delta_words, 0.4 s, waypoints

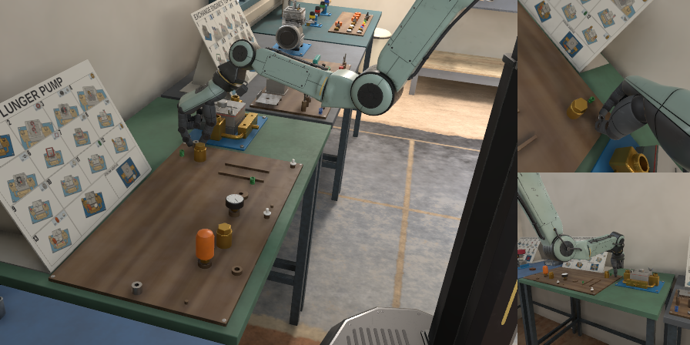R -132 624 1298, 0 100 0, -100 0 -6, 2, tips 19 41 148, 21 72 150, 8 52 80, -13 48 72. Base. Camera 1458, 3 48 88, 100 -6 0

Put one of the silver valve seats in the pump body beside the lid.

R up 9 tipaway 0 close 2t502510497i501490497m500501495r500502496 B500500500
